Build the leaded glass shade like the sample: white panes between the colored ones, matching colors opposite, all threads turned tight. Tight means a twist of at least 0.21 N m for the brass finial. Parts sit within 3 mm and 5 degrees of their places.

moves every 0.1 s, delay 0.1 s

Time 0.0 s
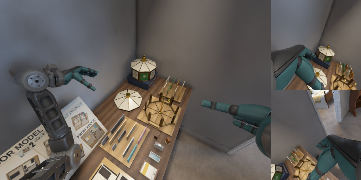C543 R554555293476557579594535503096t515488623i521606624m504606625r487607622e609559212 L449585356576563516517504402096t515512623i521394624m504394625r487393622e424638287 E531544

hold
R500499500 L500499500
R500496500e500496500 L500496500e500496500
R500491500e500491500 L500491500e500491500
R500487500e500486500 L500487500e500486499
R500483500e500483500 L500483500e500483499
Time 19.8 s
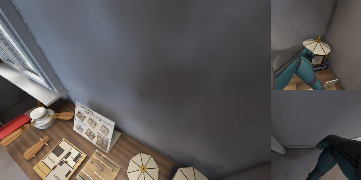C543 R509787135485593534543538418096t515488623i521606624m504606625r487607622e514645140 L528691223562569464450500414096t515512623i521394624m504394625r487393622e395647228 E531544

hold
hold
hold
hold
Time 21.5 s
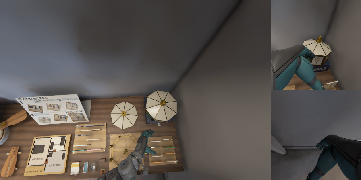C567 R563780164467593519583538459096t515488623i521606624m504606625r487607622e565638171 L527684247572569507510500400096t515512623i521394624m504394625r487393622e417640172 E495567

hold
hold
hold
hold
L499510499t500492501i500507501m500508500r500508500
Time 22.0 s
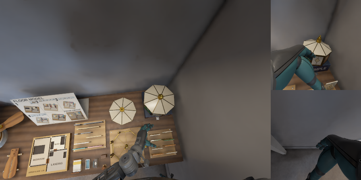C568 R566780166467593518584538462096t515488623i521606624m504606625r487607622e567638174 L527684248571569509513500401096t515512623i521394624m504394625r487393622e419640170 E493569

L498522498t500489501i500512501m500512500r500512500
L497534498t500488501i500514501m500512500r500512500
L496538498500499500500t500488500i500512500m500512500r500512500
L496534498t500488500i500511500m500512500r500512500
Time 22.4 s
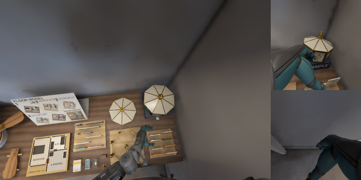C568 R566780166467593518584538462096t515488623i521606624m504606625r487607622e567638174 L526694247571569509513500401078t515500624i521408626m504406625r488405622e420640170 E493569

L497526497t500488500i500511500m500512500r500512500e511500492
L499514499t500488500i500511500m500512500r500512500
Lt500489500i500512500m500512500r500512500
Lt500490500i500512500m500512500r500512500
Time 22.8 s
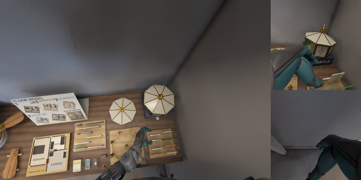C568 R566780166467593518584538462096t515488623i521606624m504606625r487607622e567638174 L525703247572569510514500401049t515486624i521422626m504421625r488421622e424640167 E493569

Lt500491500i500513500m500512500r500512500
Lt500491500i500506500m500511500r500510500
Lt500490500i500506500m500505500r500505500
Lt500498499i500504499r500503500
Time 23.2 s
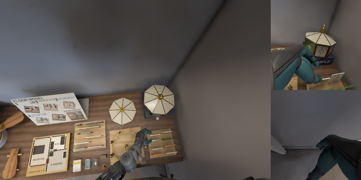C568 R566780166467593518584538462096t515488623i521606624m504606625r487607622e567638173 L525703247571569510514500401025t515475625i521434626m504435626r488435622e424640167 E493569

Lt501488496i500510497m500504498
L501502500t500499500i500501500m500501500
L507510501501500500500t500491498i500504499m500503499r500501500
L515520503502499501500t501485496i499507498m500504499
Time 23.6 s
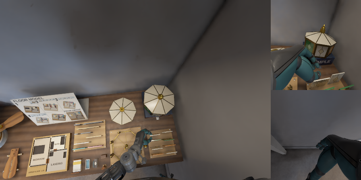C568 R566780166467593518584538462096t515488623i521606624m504606625r487607622e567638173 L525703247571569510514500401013t516467623i521440625m504438625r488436622e424640167 E493569

L522528504503499501500t500503501i500498500m500499500
L524533503503499500500t499507503i500494502m500498501e549502495
L520532502502500500500i501493502e539503503
L515527501t499499501i500502501m500504501r500505500e521506514
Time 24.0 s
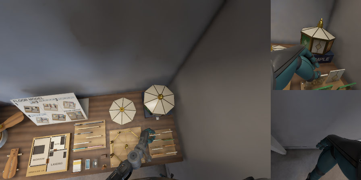C568 R566780166467593518584538462096t515488623i521606624m504606625r487607622e567638174 L534715248571569513515504401014t515467624i521439625m504438625r488437622e439642166 E493569

L510522502501500501500t500494500i500505500e507508520
L507519501t500493500i500505500m500505500r500505500e503507520
L504511501t500495500i500506500m500506500r500506500e502504512
L501504501t500495500i500505500m500506500r500505500e501502504
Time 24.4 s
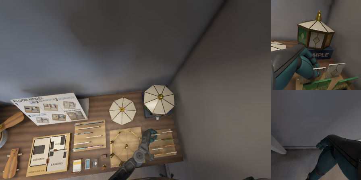C568 R566780166467593518584538462096t515488623i521606624m504606625r487607622e567638174 L538724249571569514515505401005t515462625i521443625m504442626r488442622e445645172 E493569

Lt500495500i500506500m500506500r500506500e500501500
Lt501492497i500504498m500502498r500506500
Lt503478490i499511495m500505496r500504498
Lt505465481i498517491m501508494r501506497
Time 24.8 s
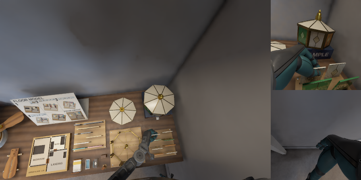C568 R566780166467593518584538462096t515488623i521606624m504606625r487607622e567638173 L538724249571569514515505401000t515462625i521446626m504446626r487447623e445645173 E493569

Lt505463479i498520490m501510495r501508497
Lr501507497
hold
Lt504465480r502508496
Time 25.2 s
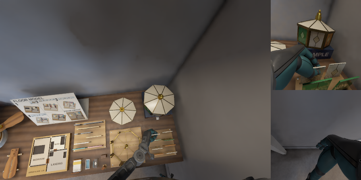C568 R566780166467593518584538462096t515488623i521606624m504606625r487607622e567638173 L538724249570570514514505401000t516459624i523447625m505446625r487447622e445645173 E493569

L500499499
L500489498e499497492
L501476497e496494485
L501462498e490493483
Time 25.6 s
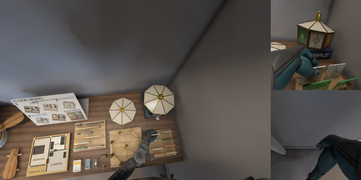C568 R566780166467593518584538462096t515488623i521606624m504606625r487607622e567638173 L538721249570570514514506401000t516459624i522447625m505446625r487447622e445645172 E493569

L501453500498500499500e480496490
L500446501497500499500t503465481i497522489r501505498e472499500
L496446501497501500500e470500505
L484454500e465497504
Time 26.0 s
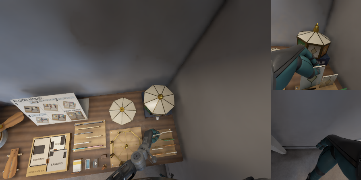C568 R566780166467593518584538462096t515488623i521606624m504606625r487607622e567638174 L538702249571570512515503401000t516459624i521445626m505447625r488450621e438643168 E493569

L469466502501501500500e460494502
L455482504503502500500e455489500
L448494506504502500500t502466481i499524488m500508496r500503499e454485498
L446500505505502500500e456482496
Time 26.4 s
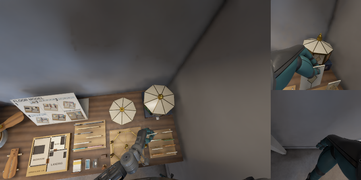C568 R566780166467593518584538462096t515488623i521606624m504606625r487607622e567638174 L524690249571570512512504401000t516459624i520445626m505448625r488451621e422641169 E493569

L446502505505501500500
L445502505505501501500
L445502505505501501500r501504498
L446502505505502500500
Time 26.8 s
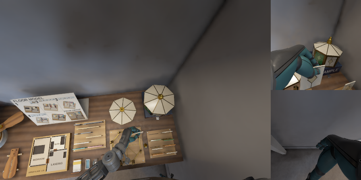C568 R566780166467593518584538462096t515488623i521606624m504606625r487607622e567638173 L502691252570570515510511401000t516459624i521445626m504448625r488450621e405632167 E493569

L450503505505502500500e487478480
L462507504
L476511502502500501500
L489509501
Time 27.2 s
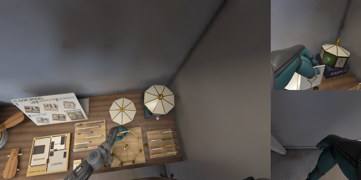C568 R566780166467593518584538462096t515488623i521606624m504606625r487607622e567638174 L484693253570569517508517402000t516459624i521445626m504448625r488451621e398624161 E493569

L496504501
hold
hold
L500506501501501500500
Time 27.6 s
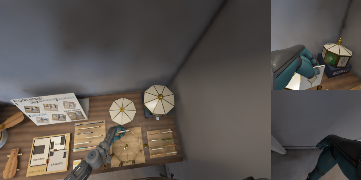C568 R566780166467593518584538462096t515488623i521606624m504606625r487607622e567638174 L482695253570569518508517402000t516459624i521445626m504448625r488451621e400624159 E493569

L500511502502503500500t501466481
L500512502
L499510502501502500500
L499508501
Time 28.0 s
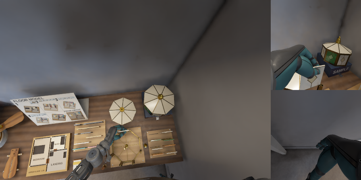C568 R566780166467593518584538462096t515488623i521606624m504606625r487607622e567638174 L482698254571569517506519402000t516459624i521445626m504448625r488450621e404626158 E493569

L500507500
L500504500
L500502500
hold
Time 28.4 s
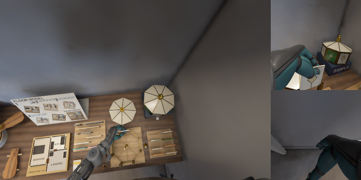C568 R566780166467593518584538462096t515488623i521606624m504606625r487607622e567638174 L482701254571569517505519402000t516459624i521445626m504448625r488451621e406628157 E493569

hold
L500511500
L500523500501500500500
L500531499t500466481m500507496
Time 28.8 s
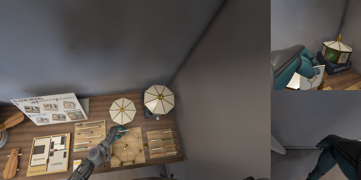C568 R565780166467593518584538462096t515488623i521606624m504606625r487607622e567638174 L482704254571569517505519402000t516459624i521445626m504448625r488451621e408628157 E493569

L500532500501500500500e535514498
L499532501e531514503
L499530501501500500500e527512506
L500522501e519509506
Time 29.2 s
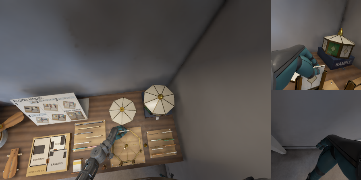C568 R566780166467593518584538462096t515488623i521606624m504606625r487607622e567638174 L482716254571568518505520402000t516459624i521445626m503448624r488451621e423634156 E493569

L499514501t499474487i499519491m501505497r500503499e511505505
L499507501t499491497i500507498m500502500r500501500e504503502
Lt500501500i500499500m500499500r500499500e501501501
Lt500503500i501496500m500497500r500496500
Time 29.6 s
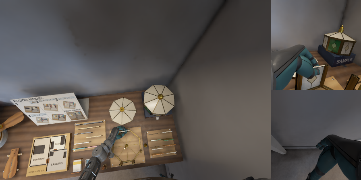C568 R566780166467593518584538462096t515488623i521606624m504606625r487607622e567638174 L482721254571568518505521402000t516460624i520445626m503448625r488451621e428636158 E493569

Lt499504500i500495500m500494500r500496499
Lt499508499i500492499m500491500r500487500
Lt499508500i500495500r500491500
Lt499505500r500492501
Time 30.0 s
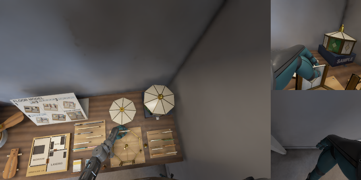C568 R566780166467593518584538462096t515488623i521606624m504606625r487607622e567638174 L482722254571568518505521402012t516466624i521438625m503440625r488442621e428637158 E493569

hold
Li500501500m501499501
Lr500499500
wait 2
L500485500
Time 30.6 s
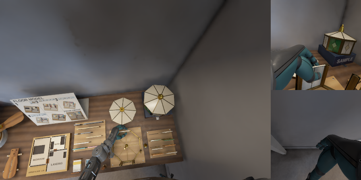C568 R566780166467593518584538462096t515488623i521606624m504606625r487607622e567638173 L482722254571568518505521402017t515470624i521438626m504437626r488437622e428636158 E493569

L502471499e478488491
L508462496499499500500e471484490
L519463492498499500500e471486494
L535473487496498499500
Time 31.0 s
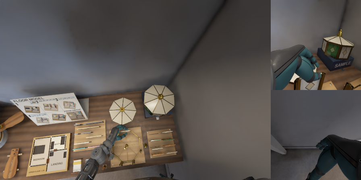C568 R566780166467593518584538462096t515488623i521606624m504606625r487607622e567638174 L484711253571568518506520402017t515470624i521438626m504437626r488437622e421633155 E493569

L548486482494497499500
L556494479492497499500
L556496479492497499500e510509508
L554496479492497499500
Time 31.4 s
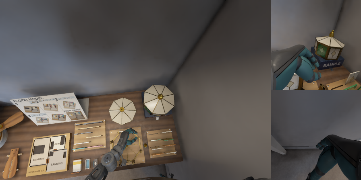C568 R566780166467593518584538462096t515488623i521606624m504606625r487607622e567638174 L503705246571569515509511401017t515470624i521438626m504437626r488437622e416632156 E493569

L555496479493497499500
L545497483494498499500
L533497488495498500500e523504497
L517499493e513502497
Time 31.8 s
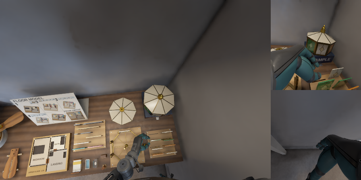C568 R566780166467593518584538462096t515488623i521606624m504606625r487607622e567638174 L523703238571569511513502401017t515470624i521438626m504437626r488437622e426635157 E493569

Le506500499
hold
L499500501
hold
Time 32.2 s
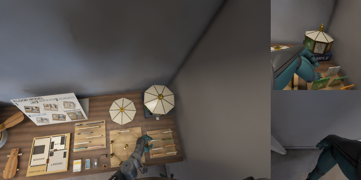C568 R566780166467593518584538462096t515488623i521606624m504606625r487607622e567638174 L526703237571570510514500401017t515470624i521438626m504437626r488437622e429636156 E493569

hold
L508510502499500499500
L516521504497500499500
L523529506496500499500
L524532506496500500500
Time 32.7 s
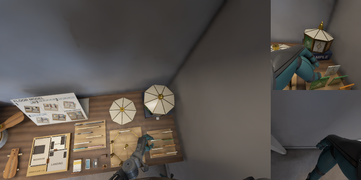C568 R566780166467593518584538462096t515488623i521606624m504606625r487607622e567638174 L529707238571569509514499401017t515470624i521438626m504437626r488437622e433637158 E493569

L521531505496500500500
L516527503t500496500i500506500m500506500r500505500
L511523501
L508519499499500500500t500496501i500506500m500506500r500505500e521501503
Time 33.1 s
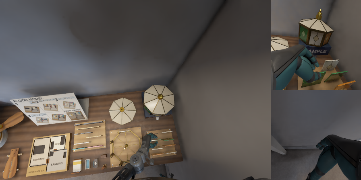C568 R566780166467593518584538462096t515488623i521606624m504606625r487607622e567638174 L538719240572569506514494401016t515469624i521439626m504438626r488438622e444641163 E493569

L505511499t500496500i500506499m500506499r500505500e510501503
Lt500495500i500506500m500506500r500505500e502501503
Lt500494500i500505500m500505500r500505500
Lt500498500i500502500m500501500r500506500
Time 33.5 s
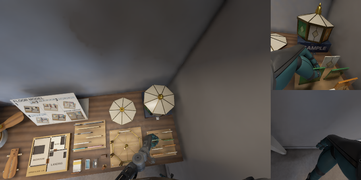C568 R566780166467593518584538462096t515488623i521606624m504606625r487607622e567638174 L540724240572569505514493401003t515464625i521446626m504446625r487445622e450641164 E493569

L500501500t501486494i500507496m500503497r500506500
Lt503472486i499515492m500507495r501506498
Lt505463480i498520489m500510494r501507497
Lt505465481r501508496
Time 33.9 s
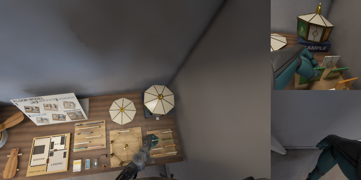C568 R566780166467593518584538462096t515488623i521606624m504606625r487607622e567638174 L540724240572569505514493401000t515462624i521448625m504448624r487448623e450641164 E493569

L500498499r501507496
L500488500r502508496
L500475500
L500460499502500500500r502507497
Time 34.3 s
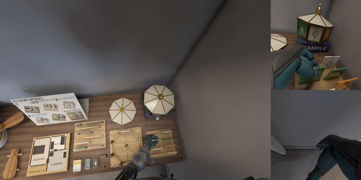C568 R566780166467593518584538462096t515488623i521606624m504606625r487607622e567638174 L540723240572569505514493401000t515461624i522448625m502448624r487448622e448641165 E493569

L500451498503500500500
L500445499504501500500t503466482i497522489m502508496r501504498e476496492
L497445501504502500500e475497496
L488456503505508499500e462500510
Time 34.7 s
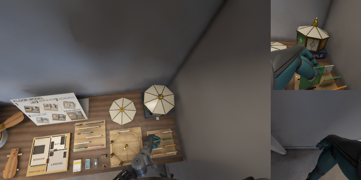C568 R566780166467593518584538462096t515488623i521606624m504606625r487607622e567638174 L540704240572569508514497401000t516461624i522447625m503449624r488451621e437641163 E493569

L478470505505514499500
L471486508505517499500
L470496508505519498500
L470501508504519498500e442491560
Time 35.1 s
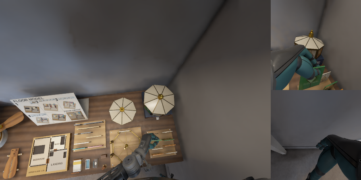C568 R566780166467593518584538462096t515488623i521606624m504606625r487607622e567638174 L532691241573569501498503400000t516460624i521447625m503449624r488451621e419641172 E493569

L469502509504519498500e445484567
L469502509504519499500e451477567
L469503508504519499500e459472564
L470502507504519499500e467469558
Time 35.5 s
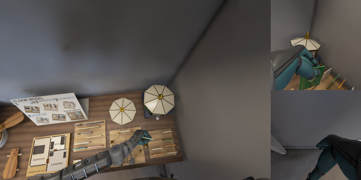C568 R566780166467593518584538462096t515488623i521606624m504606625r487607622e567638174 L520691244572568485471510405000t516460624i521447625m503449624r488451621e397635197 E493569

L470502508504519499500t502467482i498523488r500503498e474468551
L470501508503520499500
L471503508503519499500
L478507506503514499500
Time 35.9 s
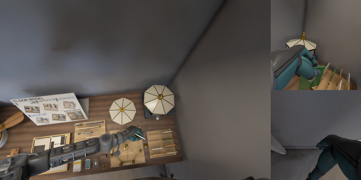C568 R566780166467593518584538462096t515488623i521606624m504606625r487607622e567638174 L508692246567568470447516416000t516460623i521447625m503449624r488451621e385623218 E493569

L486511503502510499500e499497505
L494508500e501502500
L498504501
hold
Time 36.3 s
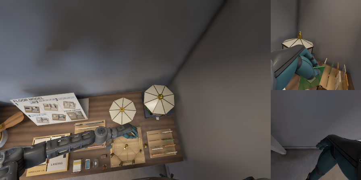C568 R566780166467593518584538462096t515488623i521606624m504606625r487607622e567638174 L501695247563568462435519426000t516460623i520447625m503449624r488451621e383619222 E493569

hold
L502504501499501500500t501467482i499524487
L503508501498501500500
L503508501498501500500
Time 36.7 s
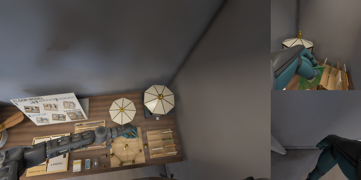C568 R566780166467593518584538462096t515488623i521606624m504606625r487607622e567638174 L501696247563568462435518426000t516460623i520447625m503449624r488451621e384620222 E493569

L502507500e504506496
L500506500
L500506499
L500503500
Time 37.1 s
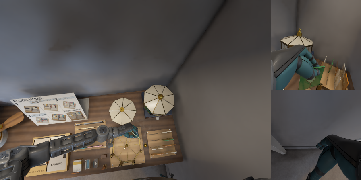C568 R566780166467593518584538462096t515488623i521606624m504606625r487607622e567638174 L502699247562567460434517426000t515460623i520447625m503449624r488451621e386622222 E493569

L500502500
hold
hold
L500511501
